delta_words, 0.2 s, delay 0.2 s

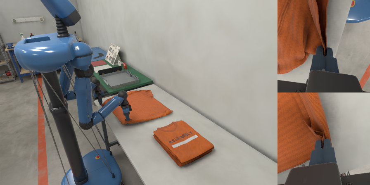R -131 828 1132, 9 99 5, 19 3 -98, 3. L -418 859 1442, 4 100 2, -88 4 -47, 5. Base. Camera 902, -2 46 89, 100 5 0

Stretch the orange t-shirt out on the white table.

R right 6 up 1 near 25 tipaway 1 cw 17 tipleft 1 open 3 L left 6 up 5 near 4 tipaway 0 open 2 B500500500
